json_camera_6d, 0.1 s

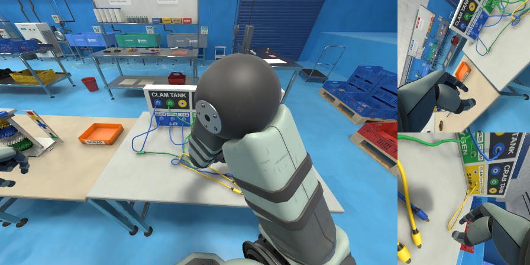R 169 131 555, 54 74 39, 39 -64 66, 10, tips 13 23 104, 13 56 105, 5 36 62, -8 34 56. L -437 105 318, -21 74 64, 3 66 -75, 10, tips 12 -23 104, 13 -55 105, 5 -37 63, -8 -34 55. Base. Head -27 41. Camera 1369, 0 -75 -66
{"right": {"position": [0.169, 0.131, 0.555], "rotation": [-0.741, 0.203, 0.640, 0.395, -0.639, 0.660], "gripper": 0.010, "thumb": [0.013, 0.023, 0.104], "index": [0.013, 0.056, 0.105], "middle": [0.005, 0.036, 0.062], "ring": [-0.008, 0.034, 0.056]}, "left": {"position": [-0.437, 0.105, 0.318], "rotation": [0.977, 0.136, 0.161, 0.031, 0.664, -0.747], "gripper": 0.010, "thumb": [0.012, -0.023, 0.104], "index": [0.013, -0.055, 0.105], "middle": [0.005, -0.037, 0.063], "ring": [-0.008, -0.034, 0.055]}, "base": [0.000, 0.000, 0.000], "head": [-0.465, 0.723]}

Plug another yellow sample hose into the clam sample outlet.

{"right": {"position": [0.157, 0.167, 0.556], "rotation": [-0.683, 0.116, 0.721, 0.541, -0.582, 0.607], "gripper": 0.010, "thumb": [0.012, 0.023, 0.104], "index": [0.013, 0.055, 0.105], "middle": [0.005, 0.036, 0.062], "ring": [-0.008, 0.034, 0.056]}, "left": {"position": [-0.437, 0.105, 0.318], "rotation": [0.977, 0.137, 0.162, 0.031, 0.664, -0.748], "gripper": 0.010, "thumb": [0.013, -0.023, 0.104], "index": [0.013, -0.055, 0.105], "middle": [0.005, -0.037, 0.063], "ring": [-0.008, -0.034, 0.056]}, "base": [0.000, 0.000, 0.000], "head": [-0.465, 0.723]}
